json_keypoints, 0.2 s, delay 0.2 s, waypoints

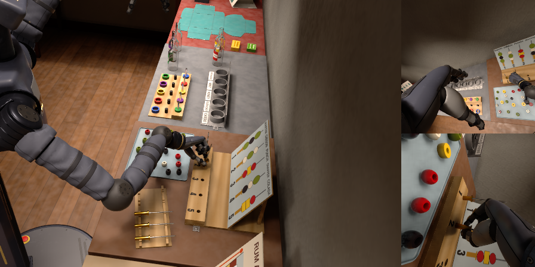R 670 -133 920, 52 -52 -68, 72 69 2, 0, tips 15 36 124, 16 58 125, 7 45 63, -10 42 56, -22 41 51. L 491 54 1453, 0 0 -100, -100 0 0, 96, tips 15 12 123, 21 -106 124, 4 -106 125, -13 -107 122, -28 -104 102. Base. Camera 195 -1145 1977, 31 71 -64, 94 -33 9
{"right": {"points": [608.1, -70.6, 1001.8, 662.6, -139.7, 919.5, 677.3, -125.6, 920.0], "thumb": [15.2, 36.5, 123.9], "index": [16.1, 58.3, 125.1], "middle": [6.7, 45.3, 63.0], "ring": [-10.4, 42.1, 56.0], "little": [-21.9, 41.4, 51.3]}, "left": {"points": [491.0, 54.5, 1572.9, 432.9, 54.4, 1453.0, 548.9, 54.4, 1452.9], "thumb": [15.0, 12.0, 123.1], "index": [21.1, -105.7, 124.2], "middle": [4.0, -106.2, 125.3], "ring": [-12.5, -106.9, 121.5], "little": [-28.1, -104.4, 102.2]}, "base": [0.0, 0.0, 0.000]}

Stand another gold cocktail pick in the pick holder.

{"right": {"points": [600.4, -62.6, 988.3, 660.7, -137.4, 915.6, 675.4, -123.3, 916.2], "thumb": [17.2, 47.5, 120.8], "index": [17.8, 47.7, 121.8], "middle": [6.6, 45.3, 62.8], "ring": [-10.6, 42.2, 55.6], "little": [-21.1, 40.5, 51.9]}, "left": {"points": [490.7, 54.6, 1573.0, 432.7, 54.5, 1453.0, 548.7, 54.6, 1452.9]}, "base": [-0.1, 0.0, 0.000]}
